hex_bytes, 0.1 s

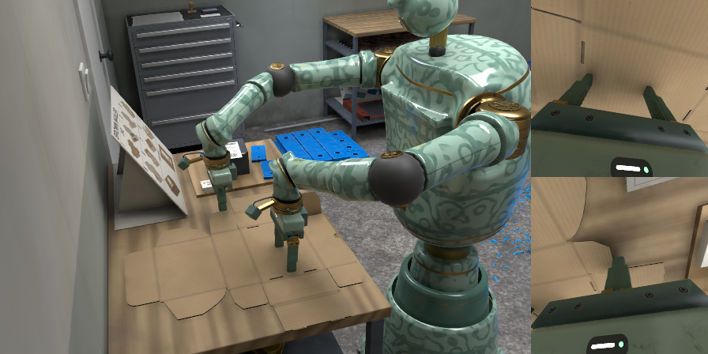R -154 702 1203, 1 100 0, -26 0 97, 0. L 3 720 1003, -7 100 -2, -25 0 97, 90. Base. Camera 736, -3 46 89, 100 6 0

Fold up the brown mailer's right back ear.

8058598A2800800800FFF8008008008008008002E9800800800
